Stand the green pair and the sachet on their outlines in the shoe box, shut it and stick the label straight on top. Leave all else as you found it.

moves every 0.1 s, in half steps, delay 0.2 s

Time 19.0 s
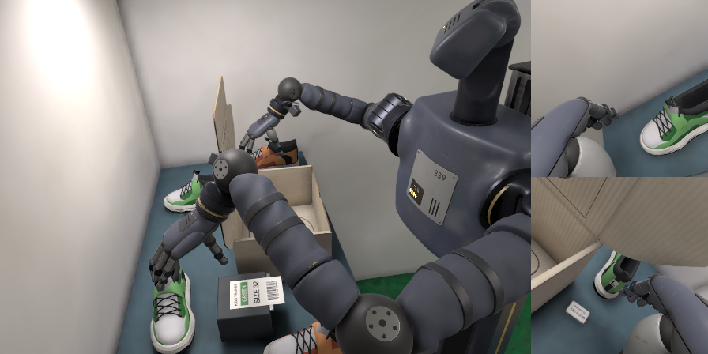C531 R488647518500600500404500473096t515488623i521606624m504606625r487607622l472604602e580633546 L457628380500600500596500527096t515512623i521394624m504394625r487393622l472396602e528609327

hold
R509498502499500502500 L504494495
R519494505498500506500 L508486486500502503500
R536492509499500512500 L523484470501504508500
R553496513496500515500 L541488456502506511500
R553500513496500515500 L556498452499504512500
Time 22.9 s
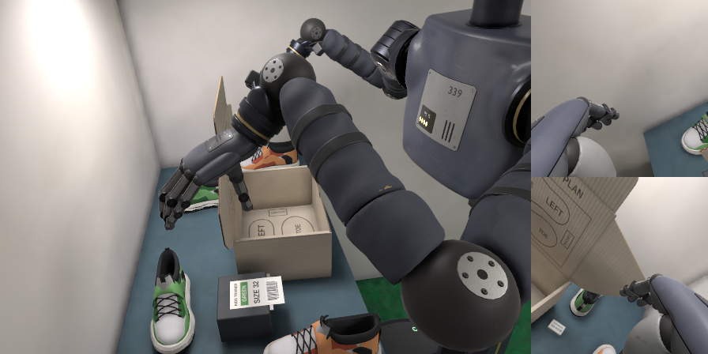C531 R500601521486599497405486474096t515488623i521606624m504606625r487607622l472604602e595601537 L474583367487599496596513526096t515512623i521394624m504394625r487393622l472396602e540569309

R500460500e500460500 L502460501e501460498
R500458500e500460500 L500460500e501460498
R500458500e500458500 L500458500e501458498
R501458498e500458500 L501458498e501458498
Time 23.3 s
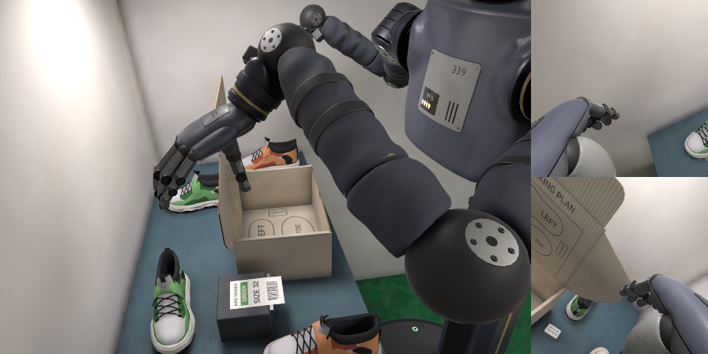C531 R500592521486599496405486474096t515488623i521606624m504606625r487607622l472604602e595592537 L474574367487599496596513526096t515512623i521394624m504394625r487393622l472396602e540560309

R501458498e500460500 L501458498e501460498
R500460500e500460500 L500458500e500460500
R500460500e500460500 L500460500e500460500
R502460501e500460500 L500460500e500460500
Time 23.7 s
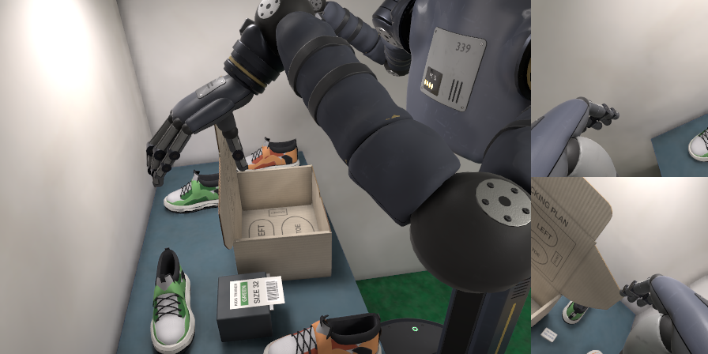C531 R500583521486599497405486474096t515488623i521606624m504606625r487607622l472604602e595582537 L474565367487599497596513526096t515512623i521394624m504394625r487393622l472396602e540551309

R500462500e500462500 L500462500e501462498
R500462500e500462500 L500462500e500462500
R500460500e500462500 L500462500e500462500
R500462500e501462498 L500462500e501462498
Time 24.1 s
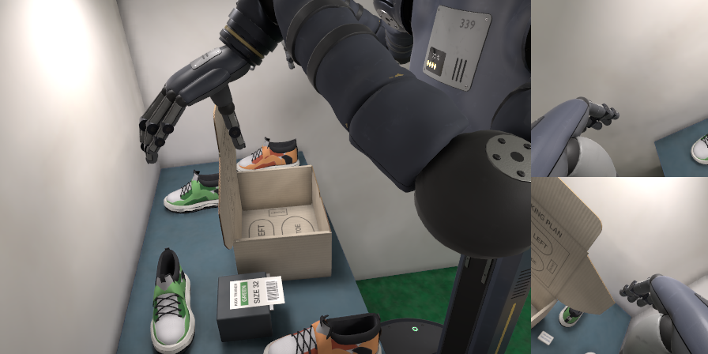C531 R500574521486599496405486474096t515488623i521606624m504606625r487607622l472604602e595574537 L474556367487599496596513526096t515512623i521394624m504394625r487393622l472396602e540542309

R500462500e501460498 L500462500e501462498
R501464498e504460498 L500464500e501462498
R501470498e505462496 L500470500e502466497
R500476500e504470498 L501476498e502474497
